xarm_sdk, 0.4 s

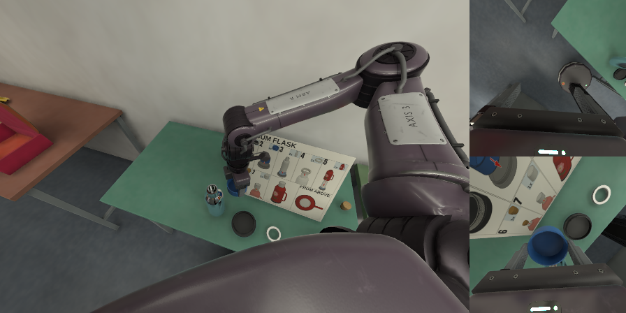R 388 -118 153, 0 0 -100, -100 1 0, 76. L 339 475 469, 0 0 -100, 0 -100 0, 110. Base. Head -18 52. Camera 126 -22 679, 58 -19 -79, -31 -95 0
right.set_servo_cartesian([387.9, -117.7, 153.0, 180.0, 0.0, -90.3])
right.set_gripper_position(591)
left.set_servo_cartesian([338.8, 474.6, 469.4, 179.9, 0.1, 0.0])
left.set_gripper_position(850)
base.move(0.0, 0.0, 0.0)
head.move(-17.9, 52.0)

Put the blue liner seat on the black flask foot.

right.set_servo_cartesian([308.3, -116.3, 102.1, 179.7, -0.1, -90.3])
right.set_gripper_position(565)
left.set_servo_cartesian([339.3, 475.0, 469.2, 179.9, 0.1, 0.0])
head.move(-17.8, 52.0)
